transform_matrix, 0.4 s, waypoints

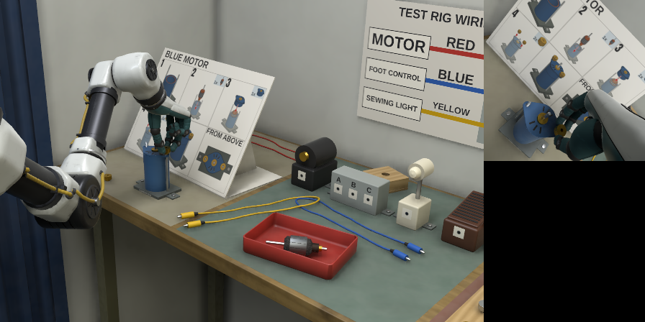R 624 -325 979, 0 1 -100, 88 -48 0, 13, tips 14 33 124, 24 61 125, 6 60 125, -10 40 64, -21 39 57. Base. Camera -664 -590 1477, 92 7 -38, 8 -100 2
matrix: 0.479 0.878 0.000 0.624 0.878 -0.479 0.007 -0.325 0.006 -0.004 -1.000 0.979; gripper: 0.013; thumb: 0.014 0.033 0.124; index: 0.024 0.061 0.125; middle: 0.006 0.060 0.125; ring: -0.010 0.040 0.064; little: -0.021 0.039 0.057
base: 0.000 0.000 0.000

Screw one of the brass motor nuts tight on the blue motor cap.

matrix: 0.992 0.127 0.000 0.625 0.127 -0.992 0.004 -0.325 0.001 -0.004 -1.000 0.980; gripper: 0.000; thumb: 0.017 0.046 0.120; index: 0.023 0.055 0.123; middle: 0.006 0.054 0.123; ring: -0.010 0.040 0.059; little: -0.020 0.040 0.055
